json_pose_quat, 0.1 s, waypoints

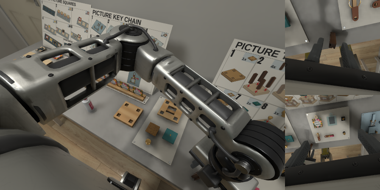R 379 -270 265, 0 0 -100, 0 -100 0, 110. L 231 -89 65, 0 0 -100, -51 -86 0, 41. Base. Head 25 50. Camera 110 32 461, 58 27 -77, 42 -91 0
{"right": {"position": [0.379, -0.270, 0.265], "rotation": [0.000, -1.000, 0.000, 0.000], "gripper": 0.110}, "left": {"position": [0.231, -0.089, 0.065], "rotation": [0.000, 0.965, -0.262, -0.002], "gripper": 0.041}, "base": [0.000, 0.000, 0.000], "head": [0.436, 0.874]}

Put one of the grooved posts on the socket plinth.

{"right": {"position": [0.379, -0.271, 0.265]}, "left": {"position": [0.231, -0.089, 0.053], "gripper": 0.040}, "head": [0.422, 0.872]}
